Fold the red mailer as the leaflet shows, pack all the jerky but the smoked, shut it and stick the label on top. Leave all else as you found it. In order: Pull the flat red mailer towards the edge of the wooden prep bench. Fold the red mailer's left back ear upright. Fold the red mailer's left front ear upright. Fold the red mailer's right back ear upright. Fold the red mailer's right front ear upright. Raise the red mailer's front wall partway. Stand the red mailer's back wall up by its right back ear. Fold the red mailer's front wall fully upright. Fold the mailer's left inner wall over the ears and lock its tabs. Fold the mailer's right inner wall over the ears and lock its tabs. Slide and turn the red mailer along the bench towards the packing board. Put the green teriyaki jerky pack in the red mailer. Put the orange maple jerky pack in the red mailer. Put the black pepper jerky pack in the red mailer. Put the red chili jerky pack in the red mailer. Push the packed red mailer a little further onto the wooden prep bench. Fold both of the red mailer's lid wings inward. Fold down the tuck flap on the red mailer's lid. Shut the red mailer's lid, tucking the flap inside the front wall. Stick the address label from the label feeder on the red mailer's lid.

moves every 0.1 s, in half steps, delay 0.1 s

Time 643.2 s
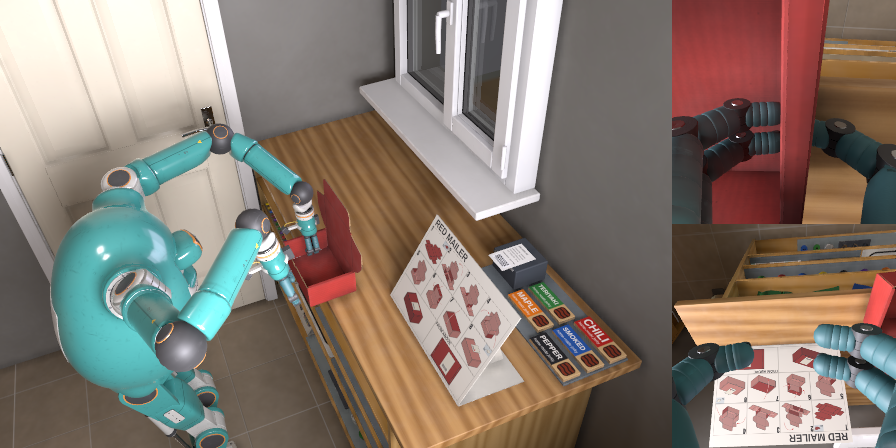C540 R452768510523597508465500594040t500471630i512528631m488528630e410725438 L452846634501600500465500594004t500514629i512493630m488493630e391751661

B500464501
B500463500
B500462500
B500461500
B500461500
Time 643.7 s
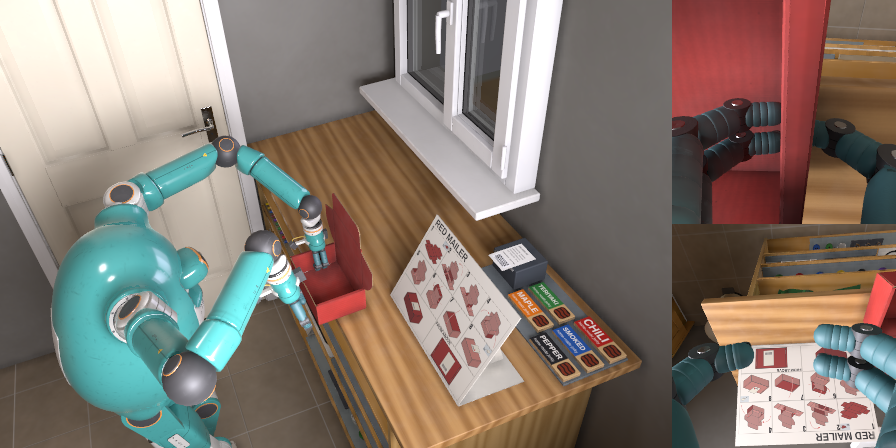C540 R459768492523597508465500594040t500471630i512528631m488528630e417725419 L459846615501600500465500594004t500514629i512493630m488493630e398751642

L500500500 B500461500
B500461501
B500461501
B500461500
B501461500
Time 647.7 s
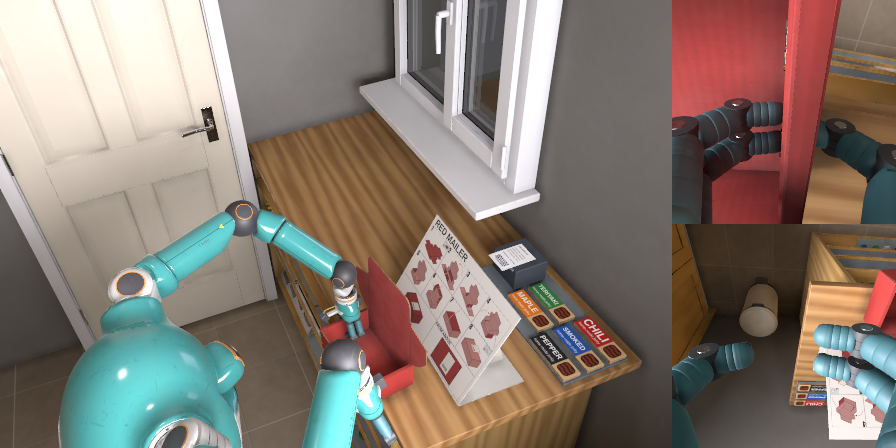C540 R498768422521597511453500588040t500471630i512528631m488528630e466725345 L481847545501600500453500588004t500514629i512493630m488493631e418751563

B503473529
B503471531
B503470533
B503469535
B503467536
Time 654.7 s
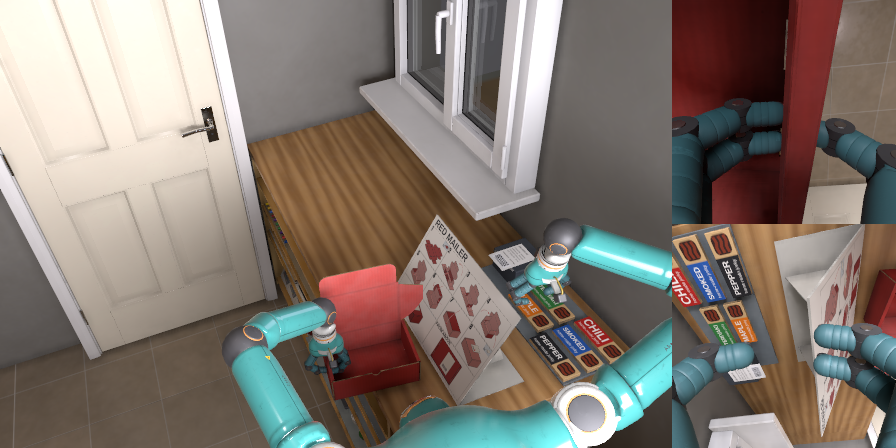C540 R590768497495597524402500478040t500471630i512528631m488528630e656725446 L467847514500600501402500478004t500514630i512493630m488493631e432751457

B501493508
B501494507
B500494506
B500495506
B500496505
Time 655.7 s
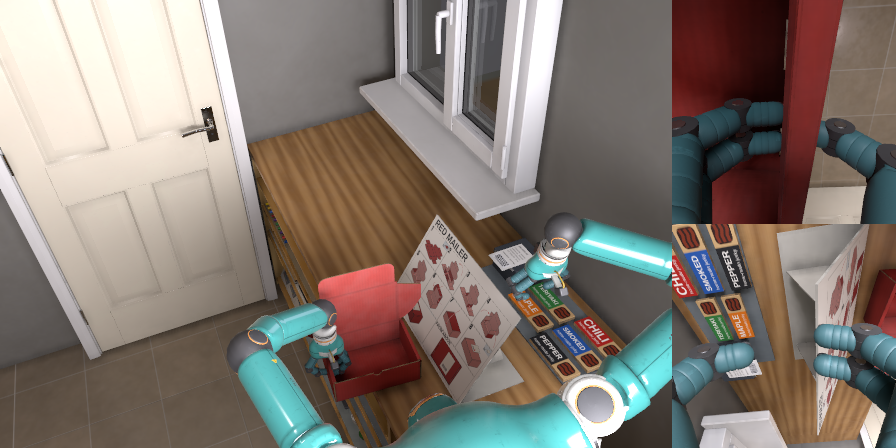C540 R590768501494597523403500474040t500471630i512528631m488528630e659725453 L467846512500600501403500474004t500514630i512493630m488493631e435751455

B500498502
B501497503
B501496504
B500495505
B500495505
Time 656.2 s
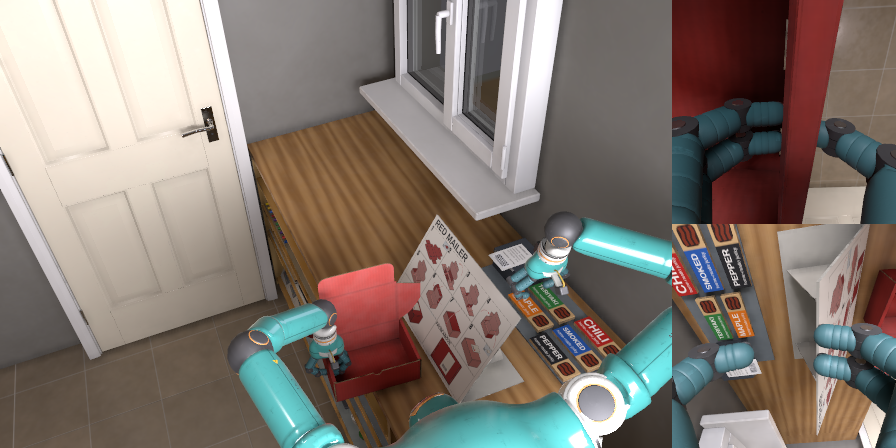C540 R590768502493597523404500473040t500471630i512528631m488528630e659725454 L467847512500600501404500473004t500514630i512493630m488493631e436751454

B500495505
B500495505
B501496505
B501496505
B500497504
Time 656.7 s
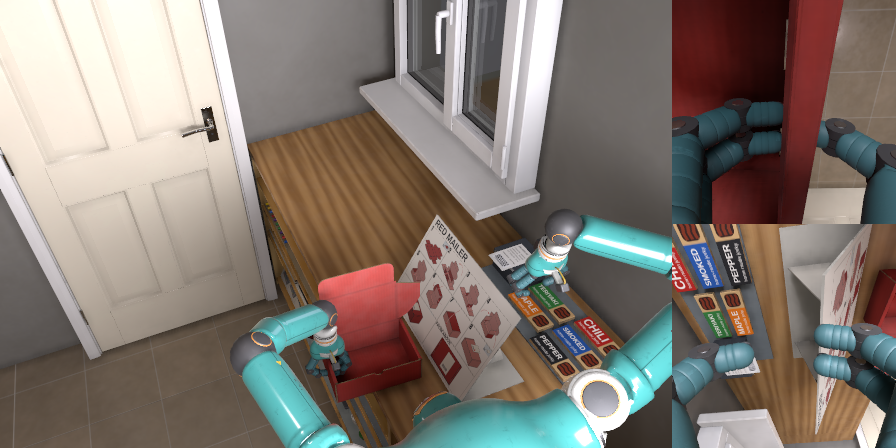C540 R591768504493597523404500471040t500471630i512528631m488528630e661725457 L468846512500600501404500471004t500514630i512493630m488493631e437751453

B500498503
B500499501
hold
hold
hold
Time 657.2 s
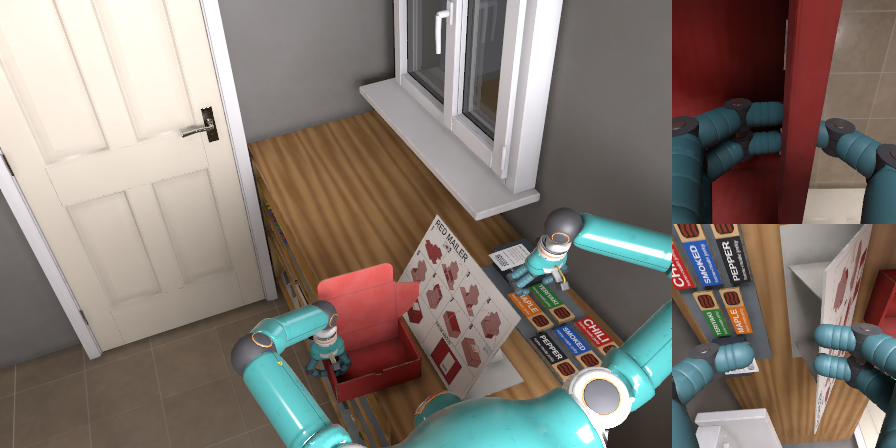C540 R591768505493597523404500471040t500471630i512528631m488528630e661725459 L467847511500600501404500471004t500514630i512493630m488493631e437751453

Rt500498503i500503503m500502503
Rt500489510i500513511m500513511
Rt500475516i500530516m500530516
Rt500461513i500537513m500537513
Rt500470506i500531505m500531505
Rt500481500
Rt500491498i500507499m500507499
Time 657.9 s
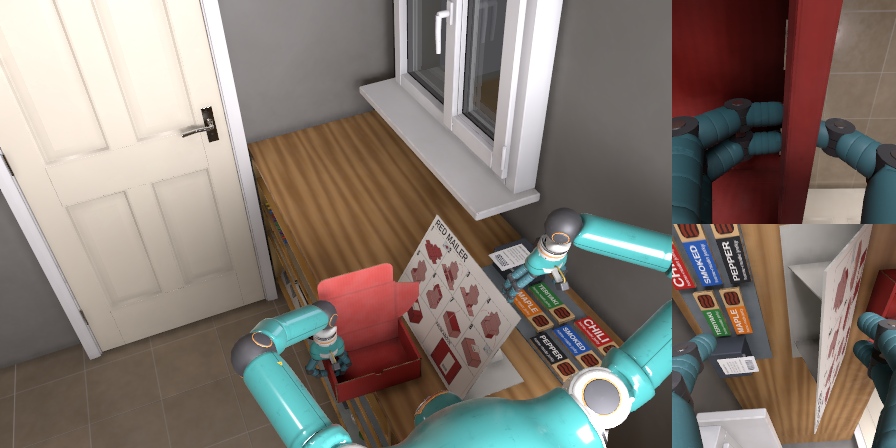C540 R591768505493597523404500471116t500434647i512567648m488567648e661725459 L467847511500600501404500471004t500514630i512493630m488493631e437751453

hold
Rt500499499i500499500m500499500
R507504510t500511500i500490500m500490500 L506500495
R518510525497500499500t500512500i500488500m500488500 L516500488500498500500
R536516547495498498500t500511500i500489500m500489500 L527500478500496500500
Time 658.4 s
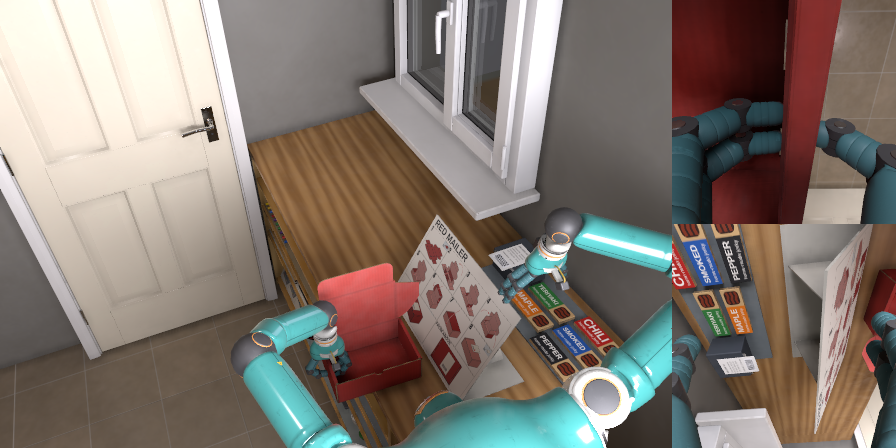C540 R591769506493597523404500471124t500429646i512570647m488570647e661725459 L468847511500600501404500471004t500514630i512493630m488493631e437751453

R551524569492498497500t500508500i500490500m500489500 L537500471500496500500
R561530582491498495500t500506500i500489500m500489500 L540500472500496500500
R564530587491498495500t500505500i500489500m500489500 L532500478500496500500
R563536585492498497500t500505500i500489500m500489500 L520500486
R562542584494498496500t500507500i500489500m500489500 Li500511493
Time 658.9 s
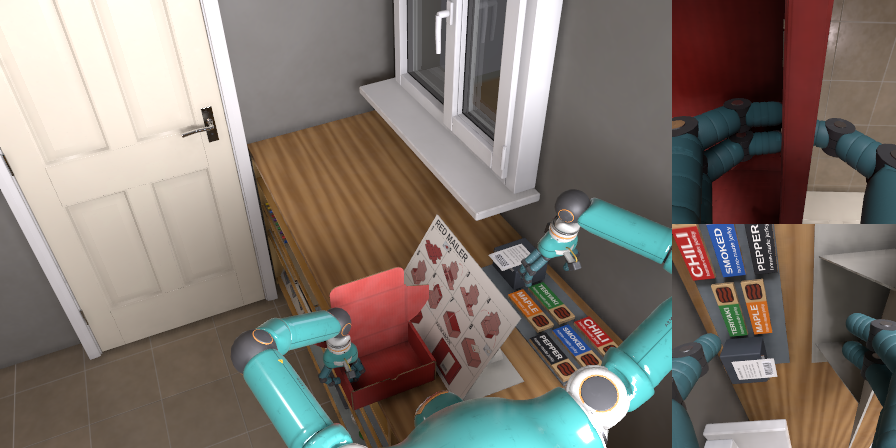C540 R605775524495599515405500469092t500443646i512552647m488552647e660727462 L477846505500600501406501467004t500514630i512493630m488494631e438748453

R558552579493498494500t500508500i500490500m500490500 Lt500494497i500505497m500504498
R552566573493498494500t500508500i500496500m500495500e474508539 Lt500501500i500501500m500501500
R546578564494498496500t500509500i500497500m500497500 Lt500502500i500498500m500498500
R539586554495498498500t500504500i500500499m500500499 Lt500503500i500497500m500497500
R532598544495500498500i500494499m500494499 L499484498t500503499i500496499m500496499
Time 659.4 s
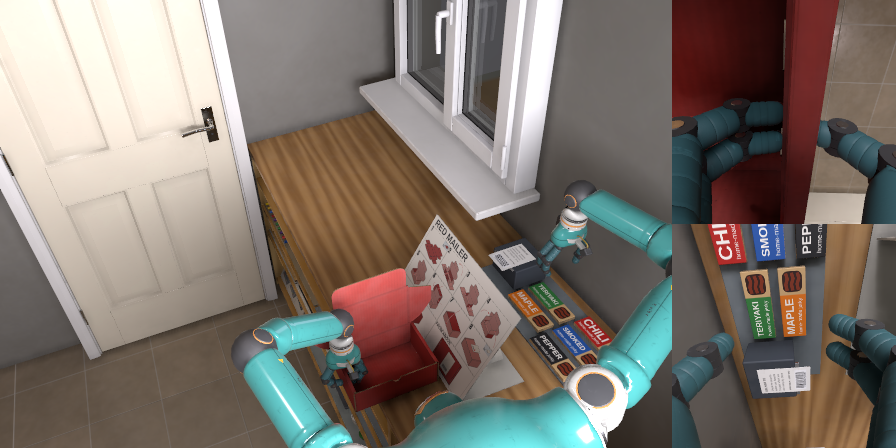C540 R620791544498600507406500467070t500454646i512541647m488540647e653730472 L478846504500600501406501467007t500516630i512492631m488493631e438748453

R527602538496500497500t500500499i500499500m500499500 L499460498t500508500i500489500m500488500e497470495
R523602534496498497500t500504499i500497500m500497500 L500432500t500514501i500482500m500482500e497454488
R522600532496498497500t500513498i500492499m500493499 L500412500t500507500i500488500m500487500e494448483
R519582526496498497500t500503500i500499500m500499500 L504408485t500501500i500495500m500495500
R513562518i500503500m500503500 L508420461t500502499i500494500m500494500
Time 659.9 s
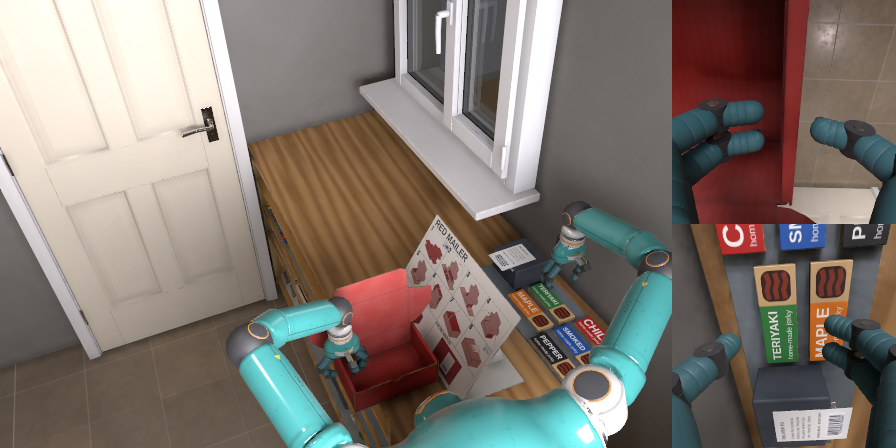C540 R628819554499600502406500466058t500460645i512536646m488536646e646741483 L478832504500600501406501467034t500528630i512477631m488477631e437739450

R507534510499500498500 L515442433
R504512503 L522466406e477456460
L521484404e481464465
L517490423t500501500
L511494453
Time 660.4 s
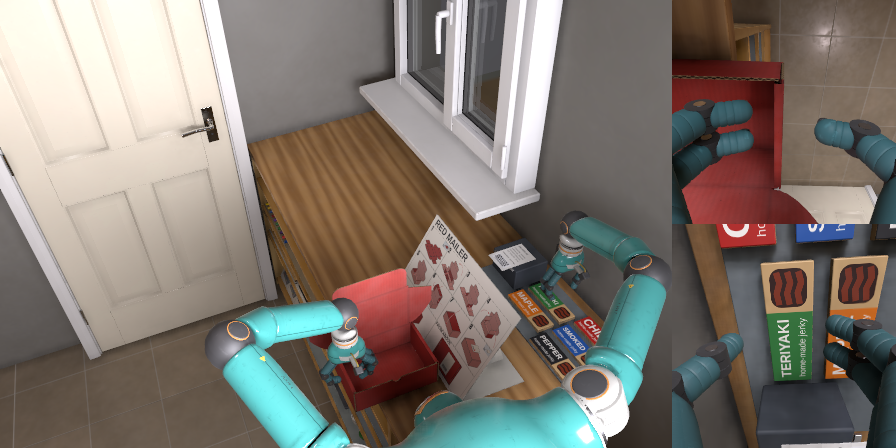C540 R630828557500600500406500465061t500460645i512539646m488538646e643747487 L482819485500600502406501467041t500530629i512471631m488471631e431727440

L505498482
hold
hold
L500500500
hold
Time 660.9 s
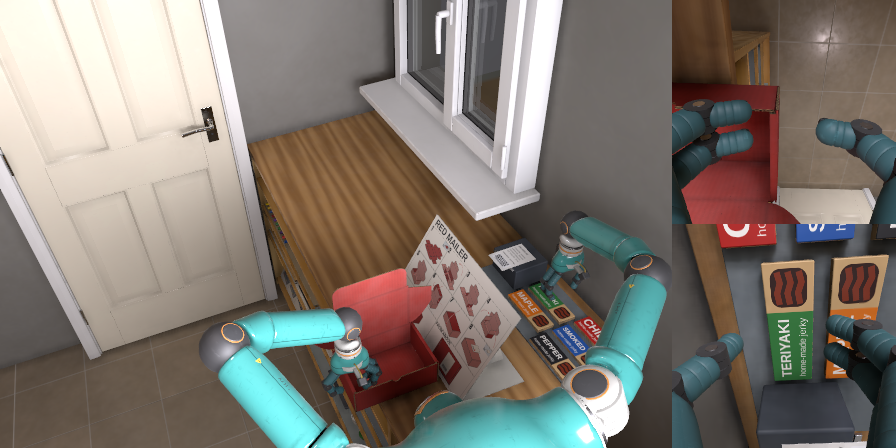C540 R630828557500600500406500465061t500460645i512539646m488538646e643747487 L483818479500600501406500467042t500530629i512471631m488471631e429725438

hold
R500498500 L500498500
hold
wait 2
R499516498
R498534496
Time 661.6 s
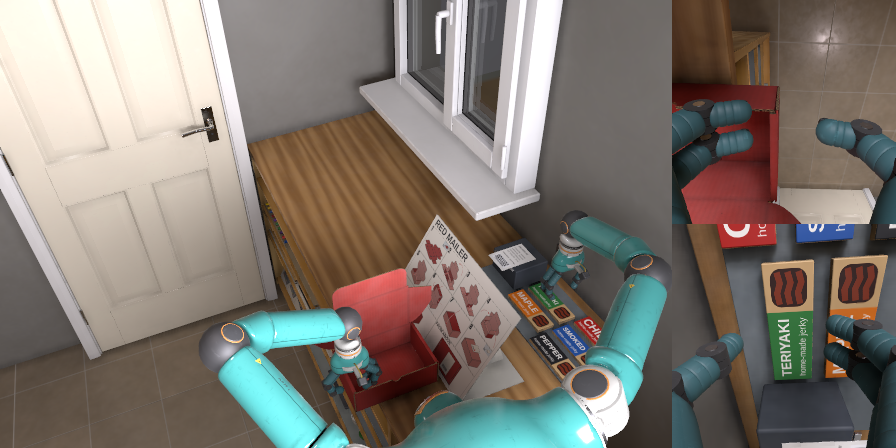C540 R630828557500600500406500465061t500460645i512539646m488538646e643746487 L483818479500600501406500467042t500530629i512471631m488471631e429725438

R499548498500498500500e493516508
R500550500
R500546500
R499538498
R500530500
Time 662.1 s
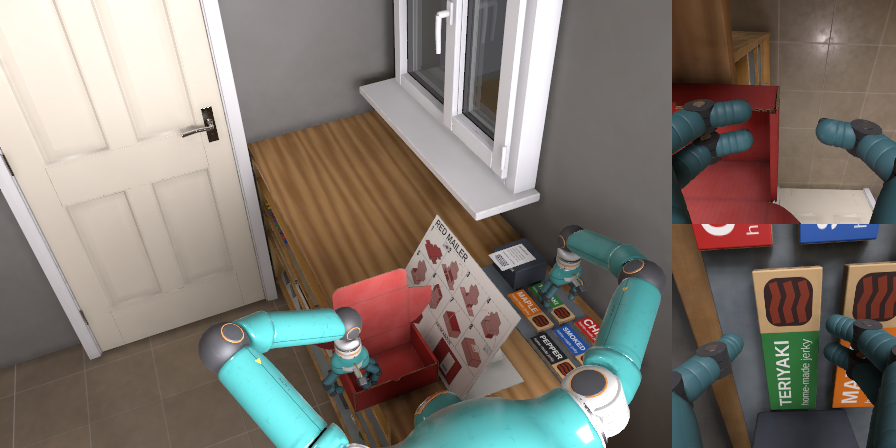C540 R630840556500600500406500465061t500460645i512539646m488539646e641751489 L483818479500600501406500467042t500530629i512471631m488471631e429725438

R500524500
hold
R500504500
hold
hold
R503500501i500501501
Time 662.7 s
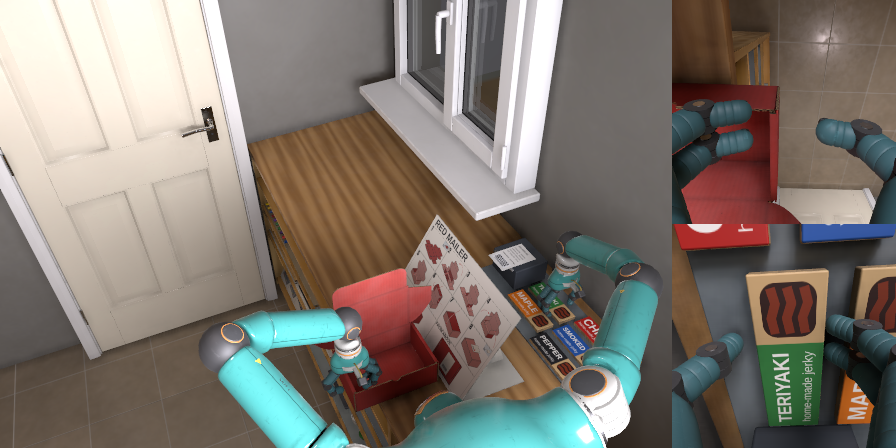C540 R630844556500600500406500465061t500460645i512538646m488538646e641754489 L483818479500600501406500467042t500530629i512471631m488471631e429725438

R508502503
R508502503
R505502502
R498502501
R493504499i500498499
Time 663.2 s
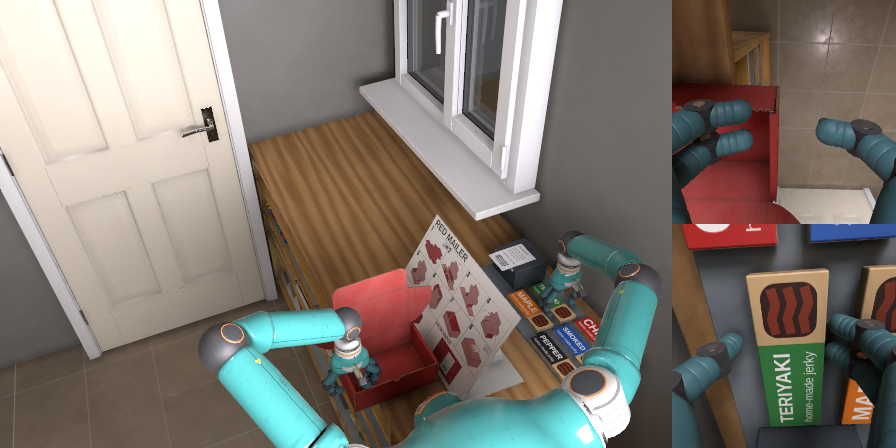C540 R631844557500600500406500465063t500460645i512541647m488539646e641755489 L483818479500600501406501467042t500530629i512471631m488471631e429725438

R495506498i500498499
R497508499i500499500
hold
R500508500m500501501
Ri500501501 L501500502
hold
Rt500504500i500496501m500496501
R500504500t500512500i500489500m500488500
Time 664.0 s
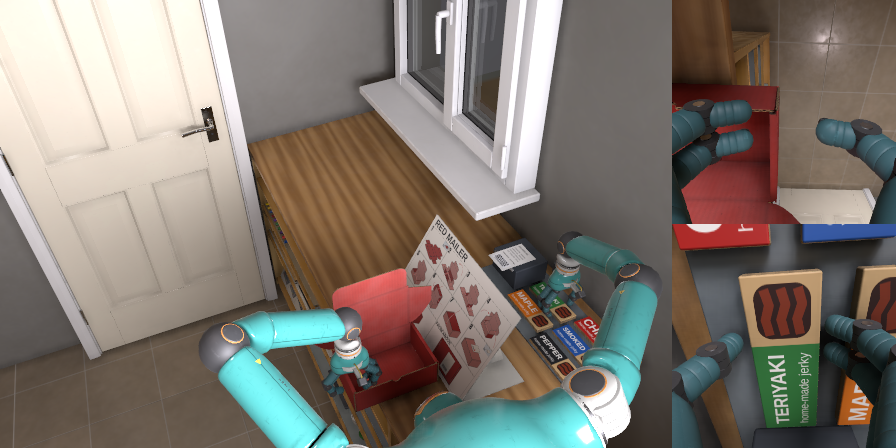C540 R630844556499600500407499465061t500460645i512538646m488538646e641755489 L483818479500600501406501467042t500530629i512471631m488471631e429725438

R500500500t500509500i500493500m500493500
R503500501t500504500i500496500m500496500
Rt500507498i500494499m500493499
R503500501t500510497i500491498m500491498
R501496502
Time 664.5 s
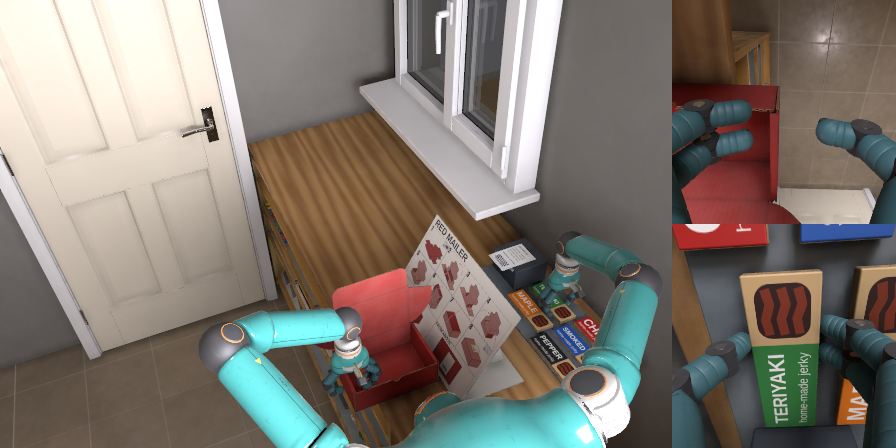C540 R630844556500600500406500465049t500467646i512533647m488534647e641755489 L483818479500600501406500467042t500530629i512471631m488471631e429725438

R500480500t500510498i500490498m500490498
R496456497501498502500
R493424490503494501500i500491499e521450479
R489398481505490502500e531434468
R486382476507486501500e537436458
